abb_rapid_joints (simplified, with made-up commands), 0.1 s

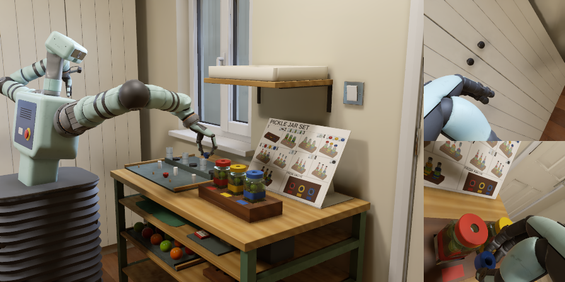R joints 111 108 -105 121 -144 96 -111, 445 -471 182, 0 0 -100, 53 -85 0, 17, tips 13 25 104, 20 55 105, 5 54 104. L joints 125 126 -78 131 -161 155 -160, 305 468 346, 0 -1 -100, -41 -91 1, 81, tips 13 10 103, 18 -89 104, 3 -90 105. Torso joints 199. Base. Camera -505 -1668 525, 62 76 -19, 77 -63 -1
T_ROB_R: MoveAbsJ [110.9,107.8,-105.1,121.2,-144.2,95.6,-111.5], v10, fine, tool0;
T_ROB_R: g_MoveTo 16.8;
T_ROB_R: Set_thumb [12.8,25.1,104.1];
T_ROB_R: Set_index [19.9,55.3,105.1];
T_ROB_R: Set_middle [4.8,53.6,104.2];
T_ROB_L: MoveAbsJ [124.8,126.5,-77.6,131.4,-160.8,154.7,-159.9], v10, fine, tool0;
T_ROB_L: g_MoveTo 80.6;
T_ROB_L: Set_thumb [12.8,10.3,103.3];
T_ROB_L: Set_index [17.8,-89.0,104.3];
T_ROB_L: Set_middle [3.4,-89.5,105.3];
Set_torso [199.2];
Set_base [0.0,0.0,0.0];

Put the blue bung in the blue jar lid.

T_ROB_R: MoveAbsJ [109.7,109.5,-104.1,114.0,-141.3,91.5,-117.3], v300, fine, tool0;
T_ROB_R: g_MoveTo 1.8;
T_ROB_R: Set_thumb [14.0,35.4,101.1];
T_ROB_R: Set_index [18.6,47.4,102.7];
T_ROB_R: Set_middle [5.0,49.6,102.6];
T_ROB_L: MoveAbsJ [124.8,126.4,-77.6,131.4,-160.8,154.7,-159.9], v10, fine, tool0;
Set_base [0.0,-0.1,0.0];
